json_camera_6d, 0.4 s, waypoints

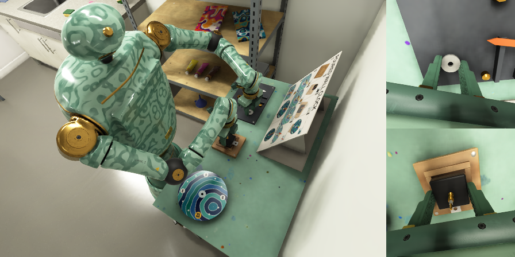R 150 40 981, 16 55 82, 53 -75 40, 55. L 276 -85 1080, 18 55 81, 78 -58 22, 30. Base. Camera 903, -18 -55 -82
{"right": {"position": [0.150, 0.040, 0.981], "rotation": [-0.832, -0.371, 0.412, 0.531, -0.748, 0.398], "gripper": 0.055}, "left": {"position": [0.276, -0.085, 1.080], "rotation": [-0.597, -0.594, 0.539, 0.782, -0.582, 0.224], "gripper": 0.030}, "base": [0.000, 0.000, 0.000]}

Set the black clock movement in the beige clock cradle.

{"right": {"position": [0.152, 0.046, 0.989], "rotation": [-0.831, -0.367, 0.419, 0.531, -0.749, 0.397], "gripper": 0.045}, "left": {"position": [0.276, -0.084, 1.082], "rotation": [-0.597, -0.594, 0.539, 0.781, -0.583, 0.223], "gripper": 0.020}, "base": [0.000, 0.000, 0.000]}
